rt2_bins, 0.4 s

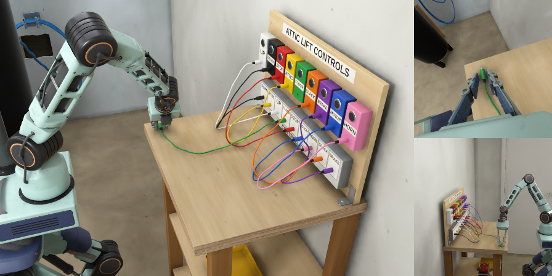R 416 241 24, 3 62 -79, 100 -5 0, 25. Base. Camera 159 -1032 823, 27 79 -55, 95 -32 0

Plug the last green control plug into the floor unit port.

0 128 128 128 129 128 128 228 128 128 128
